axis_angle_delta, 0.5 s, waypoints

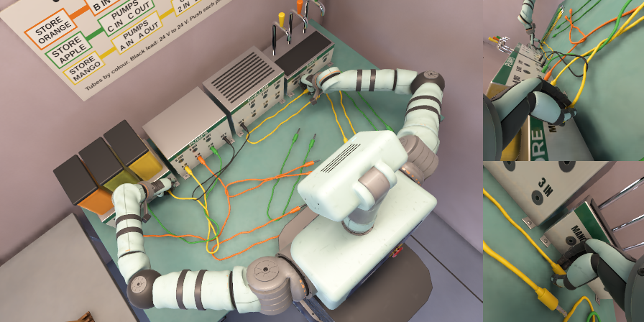R 529 -358 17, 4 -10 -99, 100 -4 4, 20, tips 13 23 104, 18 55 105, 4 55 105. L 548 302 50, 16 -1 -99, 2 100 -1, 9, tips 19 -29 104, 18 -49 105, 4 -51 105. Base. Camera 45 238 1104, 36 -17 -92, -64 -76 -10

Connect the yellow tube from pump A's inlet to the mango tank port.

right position: 0.5 0.0 -0.4; rotation: 0.08 0.94 0.32 1.8; gripper: 2.5; thumb: 0.0 0.0 0.0; index: 0.0 0.0 0.0; middle: 0.1 1.0 0.1
left position: -0.2 -0.1 -0.2; rotation: -0.31 0.28 0.91 0.3; gripper: 2.2; thumb: -0.6 0.7 0.0; index: -0.1 -0.8 0.0; middle: -0.1 -0.6 0.1
base: 0.0 0.0 0.0
